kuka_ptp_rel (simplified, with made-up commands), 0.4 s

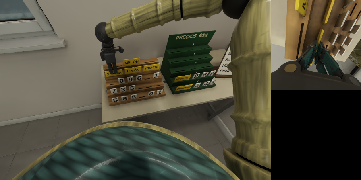R joints 120 -5 71 97 -60 -67 -29, 545 311 159, 0 0 -100, -87 -50 0, 4. Torso joints 541. Base. Head 18 53. Camera 121 23 601, 57 19 -80, 31 -95 0

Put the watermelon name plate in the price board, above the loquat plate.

PTP_REL {A1 1.56, A2 0.79, A3 1.49, A4 -0.57, A5 1.76, A6 -1.96, A7 -1.01}
GRIP(0.0)
